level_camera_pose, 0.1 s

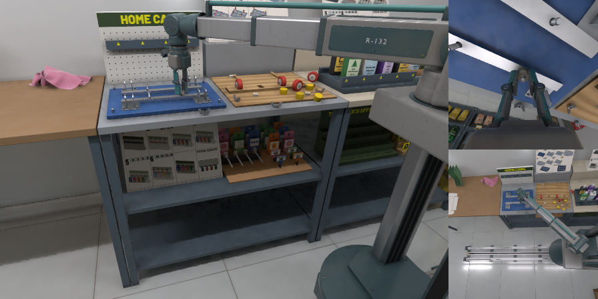R -158 348 1087, 0 100 0, 69 0 72, 20. Base. Camera 1202, 1 49 87, 100 -1 0
R461587522500600500569500572020 B500500500

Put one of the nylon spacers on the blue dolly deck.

R461589522500600500569500572000
